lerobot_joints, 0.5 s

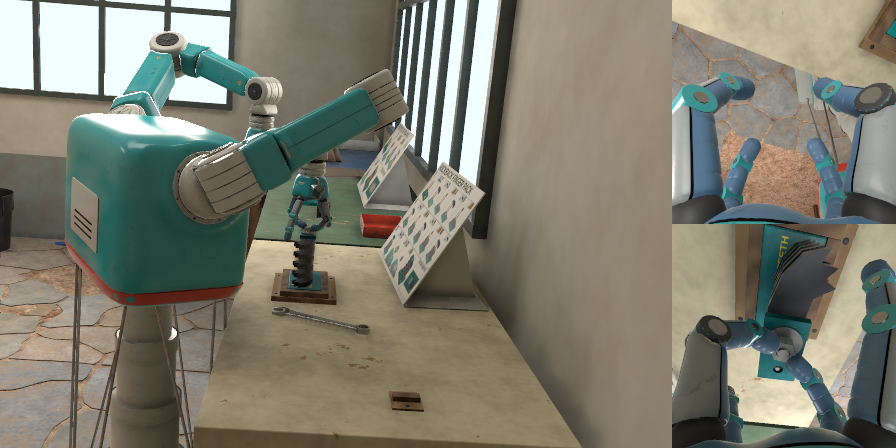R joints 117 28 -96 101 -66 67 153, 368 10 140, 1 1 -100, -42 91 0, 12, tips 0 -14 111, 76 0 122, 0 12 110, -80 0 121. L joints 125 76 -107 125 -61 75 9, 354 244 210, -1 0 -100, 58 -81 -1, 64, tips 0 39 123, 38 0 123, 0 -39 123, -39 0 123. Torso joints 425. Base. Camera -467 -1390 549, 53 82 -23, 85 -53 8
{"right_j1.pos": 116.7, "right_j2.pos": 27.9, "right_j3.pos": -95.6, "right_j4.pos": 100.8, "right_j5.pos": -66.2, "right_j6.pos": 67.4, "right_j7.pos": 153.4, "right_grip.pos": 10, "right_thumb_x.pos": 0.0, "right_thumb_y.pos": -13.6, "right_thumb_z.pos": 110.9, "right_index_x.pos": 75.6, "right_index_y.pos": 0.0, "right_index_z.pos": 121.9, "right_middle_x.pos": 0.0, "right_middle_y.pos": 12.1, "right_middle_z.pos": 110.1, "right_ring_x.pos": -80.0, "right_ring_y.pos": 0.0, "right_ring_z.pos": 120.6, "left_j1.pos": 124.7, "left_j2.pos": 75.7, "left_j3.pos": -106.8, "left_j4.pos": 125.0, "left_j5.pos": -61.3, "left_j6.pos": 75.1, "left_j7.pos": 9.1, "left_grip.pos": 51, "left_thumb_x.pos": 0.0, "left_thumb_y.pos": 38.6, "left_thumb_z.pos": 122.9, "left_index_x.pos": 38.5, "left_index_y.pos": 0.0, "left_index_z.pos": 123.0, "left_middle_x.pos": 0.0, "left_middle_y.pos": -38.9, "left_middle_z.pos": 122.8, "left_ring_x.pos": -38.8, "left_ring_y.pos": 0.0, "left_ring_z.pos": 122.9, "t1.pos": 425.4, "forward.pos": 0.0, "left.pos": 0.0, "turn_left.pos": 0.0}

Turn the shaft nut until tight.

{"right_j1.pos": 116.6, "right_j2.pos": 27.9, "right_j3.pos": -95.6, "right_j4.pos": 100.9, "right_j5.pos": -66.2, "right_j6.pos": 67.4, "right_j7.pos": 153.3, "right_grip.pos": 17, "right_thumb_x.pos": 0.0, "right_thumb_y.pos": -18.6, "right_thumb_z.pos": 111.3, "right_index_x.pos": 75.5, "right_index_y.pos": 0.0, "right_index_z.pos": 122.1, "right_middle_x.pos": 0.0, "right_middle_y.pos": 16.8, "right_middle_z.pos": 110.2, "right_ring_x.pos": -80.1, "right_ring_y.pos": 0.0, "right_ring_z.pos": 120.0, "left_j1.pos": 124.7, "left_j2.pos": 75.7, "left_j3.pos": -106.8, "left_j4.pos": 125.0, "left_j5.pos": -61.3, "left_j6.pos": 75.1, "left_j7.pos": 9.1, "left_grip.pos": 51, "left_thumb_x.pos": 0.0, "left_thumb_y.pos": 38.4, "left_thumb_z.pos": 122.8, "left_index_x.pos": 38.7, "left_index_y.pos": 0.0, "left_index_z.pos": 123.0, "left_middle_x.pos": 0.0, "left_middle_y.pos": -39.0, "left_middle_z.pos": 122.7, "left_ring_x.pos": -38.6, "left_ring_y.pos": 0.0, "left_ring_z.pos": 122.9, "t1.pos": 425.4, "forward.pos": -0.1, "left.pos": 0.0, "turn_left.pos": 0.0}
